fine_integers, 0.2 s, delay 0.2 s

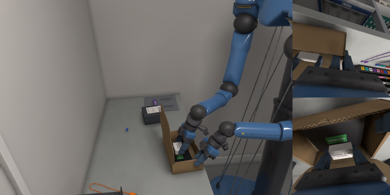R 492 69 75, 41 1 -91, -4 100 -1, 65. L 431 173 61, 61 3 -79, -5 100 0, 13. Base. Camera 678 952 885, -3 -87 -49, -99 8 -8
49210,6906,7544,-624,27191,44,6467,43052,17311,6098,-585,24793,196,1346,0,0,0

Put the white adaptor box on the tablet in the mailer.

49439,6818,3226,-693,27227,151,6111,43065,17296,5704,-583,24799,253,1011,3,-1,1
